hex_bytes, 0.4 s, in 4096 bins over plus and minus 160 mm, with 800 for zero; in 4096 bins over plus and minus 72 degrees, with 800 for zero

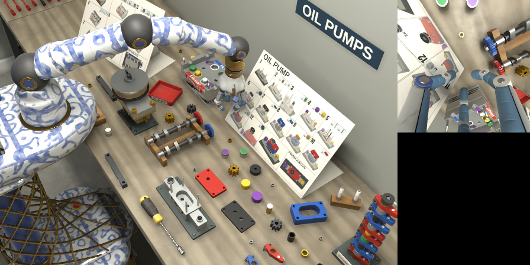R 112 1128 1145, -5 100 3, -89 -6 45, 36, tips 0 -26 147, 22 13 147, -23 13 147. Base. Camera 1236, 0 74 67, 100 -1 0

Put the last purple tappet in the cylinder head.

9DC71E80D7F17FE830B858007E480181280B8017F0802800800800800
